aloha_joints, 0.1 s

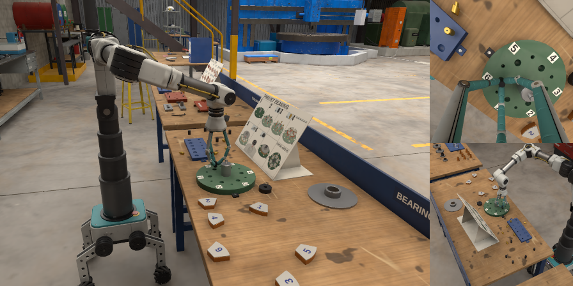R joints 96 83 -116 95 -91 69 -88, 421 -485 876, 0 0 -100, 17 -99 0, 10, tips 0 -10 199, 11 6 199, -10 6 199. Torso joints 418. Base. Camera 66 -1620 1434, 27 89 -37, 96 -29 1
[1.671, 1.445, -2.027, 1.651, -1.595, 1.202, -1.534, 0.06, 0.000, -0.010, 0.199, 0.011, 0.006, 0.199, -0.010, 0.006, 0.199, 0.418, 0.000, 0.000, 0.000]

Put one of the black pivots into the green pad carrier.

[1.669, 1.444, -2.030, 1.657, -1.605, 1.197, -1.524, 0.04, 0.000, 0.006, 0.193, -0.009, -0.006, 0.190, 0.010, -0.006, 0.190, 0.418, 0.000, 0.000, 0.000]
